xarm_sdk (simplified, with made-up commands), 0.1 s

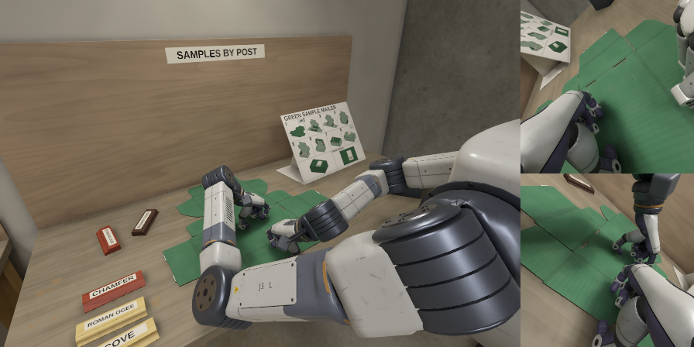R 432 154 0, 13 2 -99, 99 10 13, 30, tips 16 16 107, 16 77 108, 6 44 74, -10 41 66, -21 39 59. L 594 144 -2, 2 0 -100, -16 99 0, 27, tips 15 -18 106, 16 -77 106, 6 -44 72, -10 -40 64, -21 -39 58. Base. Camera -15 465 508, 78 -45 -43, -52 -86 -5
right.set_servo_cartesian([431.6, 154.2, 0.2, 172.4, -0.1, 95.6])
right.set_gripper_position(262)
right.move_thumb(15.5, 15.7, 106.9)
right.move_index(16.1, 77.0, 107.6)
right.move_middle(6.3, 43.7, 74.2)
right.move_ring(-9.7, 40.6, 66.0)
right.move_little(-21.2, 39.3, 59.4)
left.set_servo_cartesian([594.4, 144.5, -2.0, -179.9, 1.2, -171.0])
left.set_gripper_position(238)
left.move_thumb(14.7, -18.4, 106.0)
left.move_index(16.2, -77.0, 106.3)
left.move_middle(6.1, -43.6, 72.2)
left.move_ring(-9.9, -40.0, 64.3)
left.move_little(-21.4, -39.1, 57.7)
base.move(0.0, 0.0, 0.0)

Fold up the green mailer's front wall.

right.set_servo_cartesian([443.4, 154.2, -5.9, 172.1, 0.0, 95.3])
right.set_gripper_position(252)
right.move_thumb(16.1, 17.2, 106.6)
right.move_index(15.6, 77.2, 107.6)
right.move_middle(6.3, 43.7, 74.3)
right.move_ring(-9.7, 40.6, 66.1)
right.move_little(-21.0, 39.3, 59.5)
left.set_servo_cartesian([594.0, 145.0, -23.8, -180.4, 0.0, -171.4])
left.set_gripper_position(204)
left.move_thumb(15.7, -20.4, 106.0)
left.move_index(16.2, -74.0, 106.3)
left.move_middle(6.0, -43.7, 69.2)
left.move_ring(-9.9, -40.0, 61.3)
left.move_little(-20.4, -40.1, 54.7)
base.move(0.0, -0.1, 0.0)
